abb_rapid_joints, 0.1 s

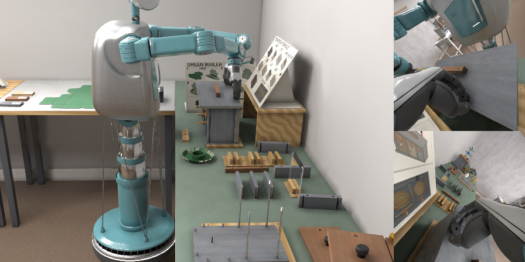R joints 103 4 -112 67 92 -109 156, 514 -125 228, 0 -1 -100, -13 -99 1, 29, tips 15 24 124, 24 68 125, 6 68 125. L joints 91 21 -90 54 125 -90 -95, 513 121 228, 0 1 -100, 61 79 1, 28, tips 15 -25 124, 24 -68 126, 6 -68 125. Torso joints 375. Base. Camera 238 -2033 788, 5 93 -36, 100 -4 2
T_ROB_R: MoveAbsJ [102.9,4.0,-111.5,66.6,91.5,-108.9,155.7], vmax, fine, tool0;
T_ROB_R: g_MoveTo 28.6;
T_ROB_R: Set_thumb [14.6,24.2,124.2];
T_ROB_R: Set_index [23.8,67.5,125.2];
T_ROB_R: Set_middle [5.9,68.2,125.5];
T_ROB_L: MoveAbsJ [91.2,21.1,-90.0,54.3,124.7,-90.3,-94.9], vmax, fine, tool0;
T_ROB_L: g_MoveTo 27.6;
T_ROB_L: Set_thumb [15.1,-25.2,123.9];
T_ROB_L: Set_index [24.0,-68.1,125.5];
T_ROB_L: Set_middle [5.8,-67.7,124.9];
Set_torso [375.2];
Set_base [0.0,0.0,0.0];

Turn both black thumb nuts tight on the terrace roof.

T_ROB_R: MoveAbsJ [105.5,7.5,-113.2,77.7,86.1,-103.5,147.6], vmax, fine, tool0;
T_ROB_R: g_MoveTo 28.7;
T_ROB_R: Set_thumb [14.3,24.2,124.0];
T_ROB_R: Set_index [23.8,68.5,125.2];
T_ROB_R: Set_middle [5.9,67.8,125.4];
T_ROB_L: MoveAbsJ [90.9,28.5,-89.7,65.9,123.5,-78.4,-78.5], vmax, fine, tool0;
T_ROB_L: g_MoveTo 27.5;
T_ROB_L: Set_thumb [15.0,-25.6,124.7];
T_ROB_L: Set_index [23.7,-67.9,125.9];
T_ROB_L: Set_middle [6.6,-68.5,125.7];
Set_base [0.0,-0.1,0.0];
